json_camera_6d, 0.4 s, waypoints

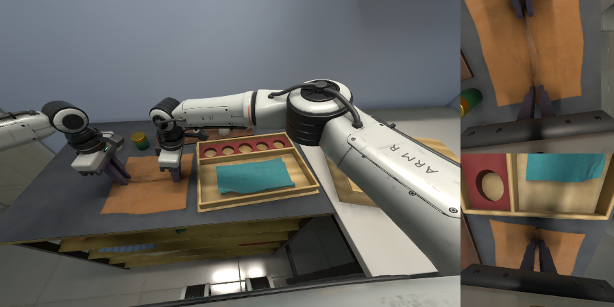R -188 82 543, -17 67 72, 6 74 -67, 11. L -370 91 538, 0 67 74, 6 74 -67, 12. Base. Camera 472, 0 -67 -74
{"right": {"position": [-0.188, 0.082, 0.543], "rotation": [0.983, 0.070, 0.168, 0.061, 0.740, -0.670], "gripper": 0.011}, "left": {"position": [-0.370, 0.091, 0.538], "rotation": [0.998, -0.041, 0.038, 0.056, 0.741, -0.669], "gripper": 0.012}, "base": [0.000, 0.000, 0.000]}

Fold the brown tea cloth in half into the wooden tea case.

{"right": {"position": [-0.188, 0.084, 0.546], "rotation": [0.983, 0.070, 0.168, 0.061, 0.740, -0.670], "gripper": 0.003}, "left": {"position": [-0.371, 0.095, 0.541], "rotation": [0.998, -0.041, 0.038, 0.056, 0.741, -0.669], "gripper": 0.004}, "base": [0.000, 0.000, 0.000]}
